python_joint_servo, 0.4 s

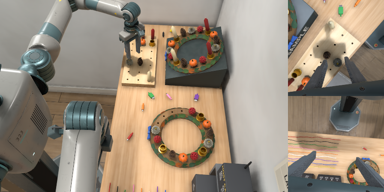R joints 114 30 -72 119 -56 104 -83, 412 -101 378, 0 0 -100, 0 100 0, 128. L joints 84 97 -79 118 -87 93 -18, 383 579 141, 0 0 -100, -63 -77 0, 56. Torso joints 735. Base. Camera 578 -341 1091, -9 57 -82, 99 14 -1
right.servo_j([1.995, 0.522, -1.262, 2.074, -0.980, 1.815, -1.457])
right.gripper.move(0.128)
left.servo_j([1.465, 1.685, -1.384, 2.052, -1.523, 1.630, -0.317])
left.gripper.move(0.056)
torso.move(0.735)
base.move(0.000, 0.000, 0.000)

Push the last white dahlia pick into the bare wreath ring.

right.servo_j([1.993, 0.523, -1.263, 2.072, -0.983, 1.816, -1.460])
left.servo_j([1.439, 1.772, -1.402, 2.057, -1.530, 1.593, -0.398])
